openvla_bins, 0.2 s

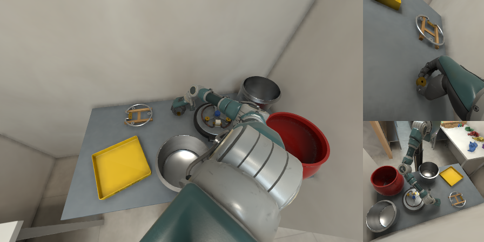R -17 -52 886, 1 56 83, -99 -11 8, 19, tips 14 29 124, 23 63 126, 6 64 125, -10 43 56, -22 41 51. Base. Head -48 56. Camera 732, 0 -56 -83

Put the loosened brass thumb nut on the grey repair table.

128 130 132 128 128 128 11 128 128 128 128 128 128 128 128 128 128 128 128 128 128 128 128 128 128 128 128
